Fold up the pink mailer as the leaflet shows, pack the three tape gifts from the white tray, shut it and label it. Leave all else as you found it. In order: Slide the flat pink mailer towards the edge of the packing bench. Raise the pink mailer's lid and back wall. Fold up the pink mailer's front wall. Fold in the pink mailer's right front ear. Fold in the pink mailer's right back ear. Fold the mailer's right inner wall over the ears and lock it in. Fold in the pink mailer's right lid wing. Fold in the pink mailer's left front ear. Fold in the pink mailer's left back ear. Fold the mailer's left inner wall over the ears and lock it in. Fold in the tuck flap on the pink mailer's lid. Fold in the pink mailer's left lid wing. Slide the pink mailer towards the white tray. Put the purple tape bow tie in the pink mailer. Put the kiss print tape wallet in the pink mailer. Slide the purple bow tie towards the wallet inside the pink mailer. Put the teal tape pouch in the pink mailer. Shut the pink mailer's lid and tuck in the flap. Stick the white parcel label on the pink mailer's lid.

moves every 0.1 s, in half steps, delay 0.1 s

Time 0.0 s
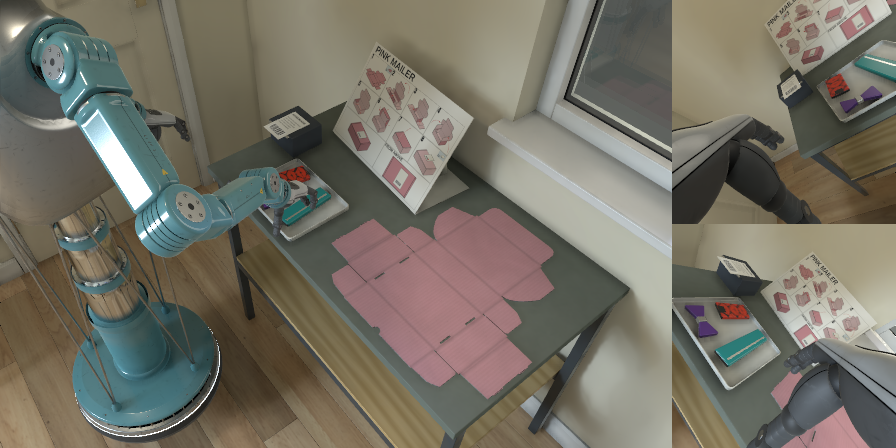C548 R473757486500600500561500580096t515488623i521606624m504606625e434675408 L390752543500600500439500420096t515512623i521394624m504394625e303712538

hold
Le502498516
Le510494541
Le515490558
Le518488562
Le521486557
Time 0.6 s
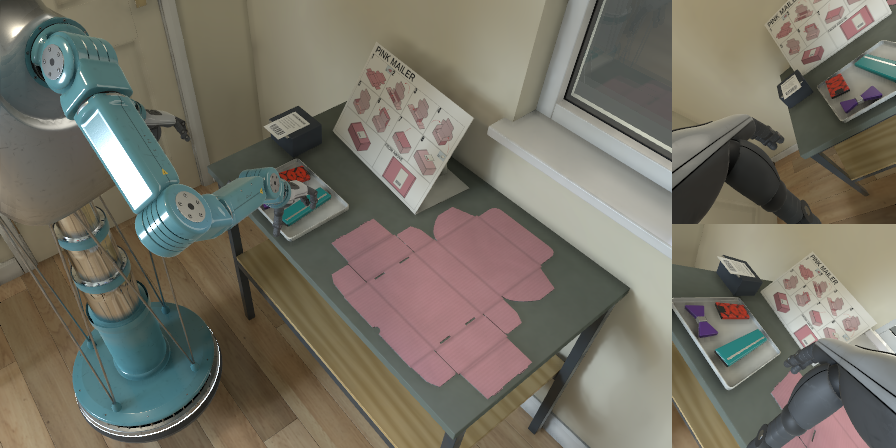C548 R473757486500600500561500580096t515488623i521606624m504606625e434675408 L390752543500600500439500420096t515512623i521394624m504394625e304711545

hold
Le506494515
hold
hold
hold
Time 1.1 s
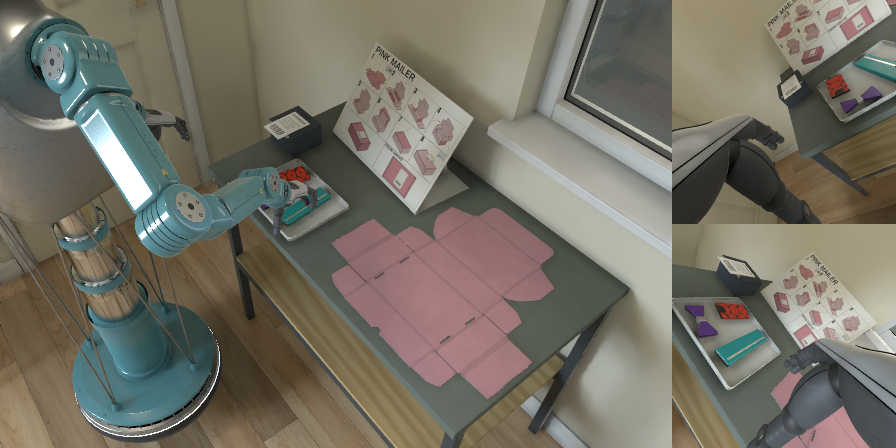C548 R473757486500600500561500580096t515488623i521606624m504606625e434675408 L390752543500600500439500421096t515512623i521394624m504394625e307709553

hold
B499497499
B498491498
B497483496
B496476494
B494470492
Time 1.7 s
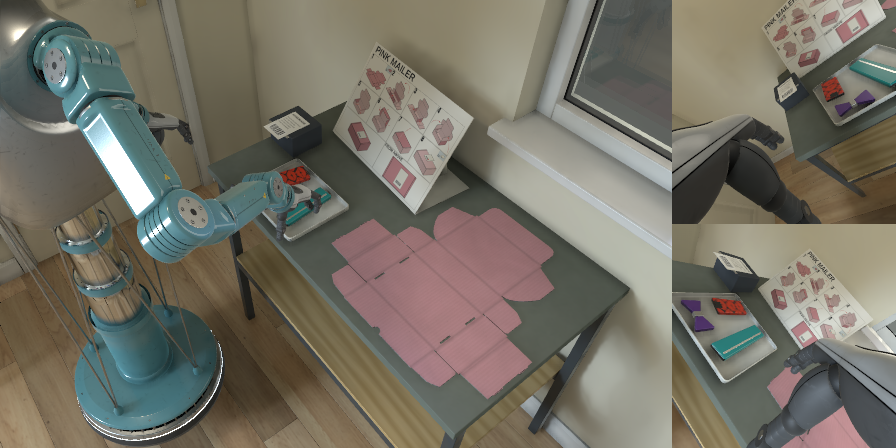C548 R476757481500600500561500579096t515488623i521606624m504606625e436675404 L393752539500600500439500421096t515512623i521394624m504394625e310709551

B493464491
B492458490
B490453488
B489448486
B489444486
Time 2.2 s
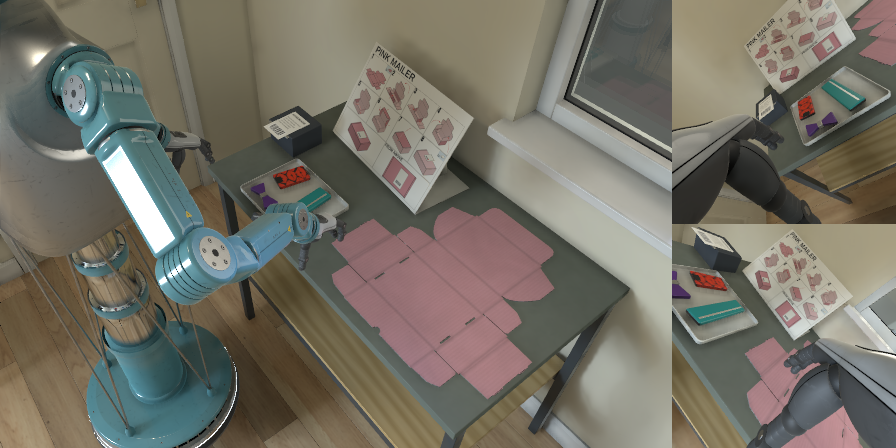C548 R491757458500600500565500576096t515488623i521606624m504606625e447675384 L411752519500600500435500424096t515512623i521394624m504394625e327709535

B488440485
B487437484
B487435483
B486433483
B486432483
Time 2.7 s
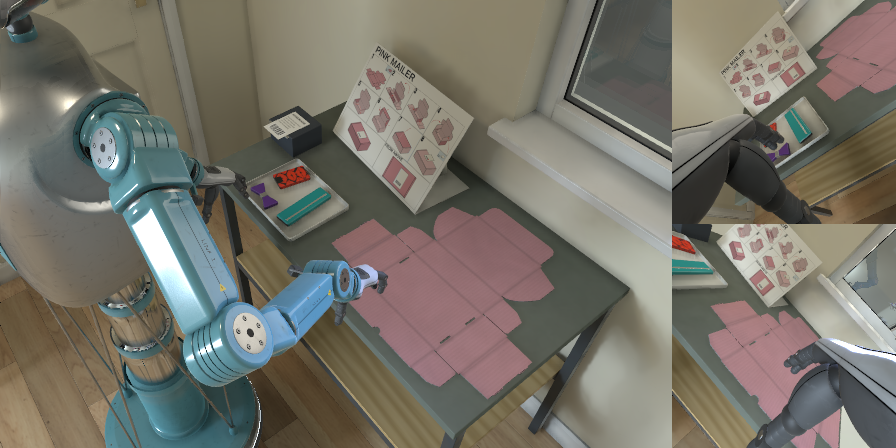C548 R512757421500600500569500572096t515488623i521606624m504606625e463675351 L436752487500600500431500428096t515512623i521394624m504394625e352709510

B486432483
B486433483
B486434483
B487436483
B488439484
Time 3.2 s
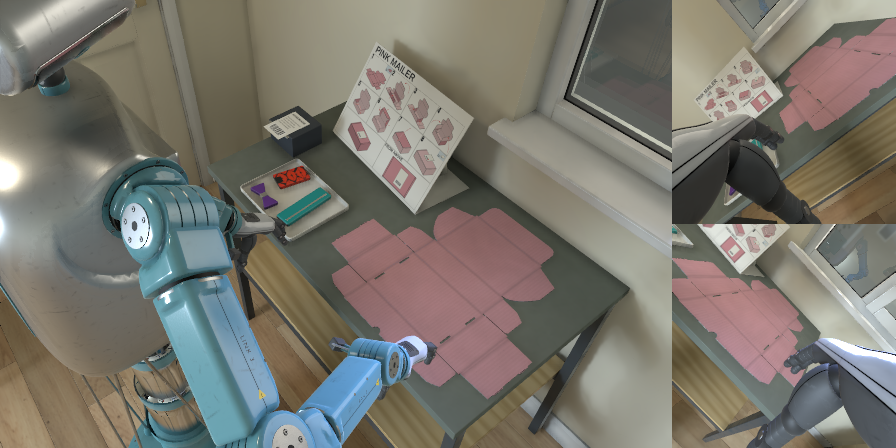C548 R532757380500600500574500567096t515488623i521606624m504606625e478675313 L460752451500600500426500433096t515512623i521394624m504394625e378709479

B488442486
B489445487
B490450487
B491455488
B492461490
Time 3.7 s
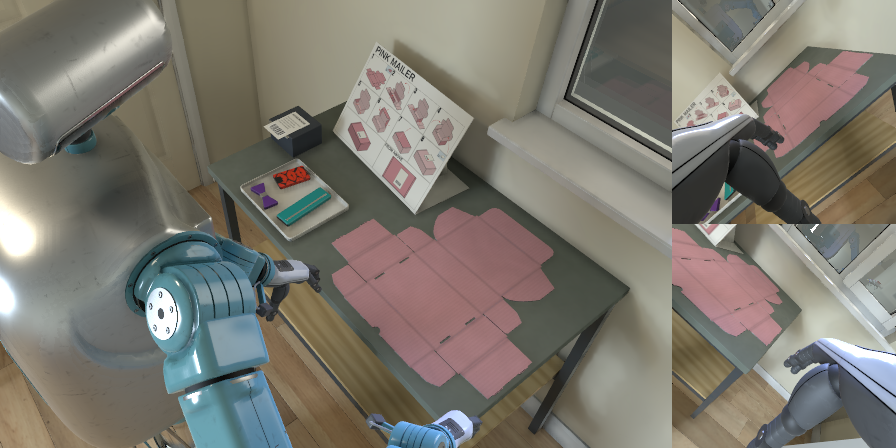C548 R546757346500600500577500563096t515488623i521606624m504606625e489675281 L478752420500600500423500437096t515512623i521394624m504394625e399709452

B493467492
B495473493
B496479495
B497486496
B499494498
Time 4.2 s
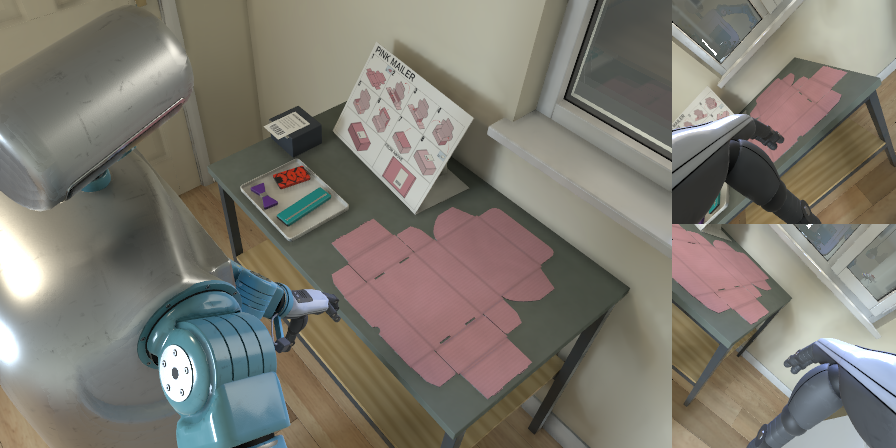C548 R553757328500600500579500561096t515488623i521606624m504606625e495675263 L487752404500600500421500439096t515512623i521394624m504394625e409709437

hold
hold
hold
hold
hold
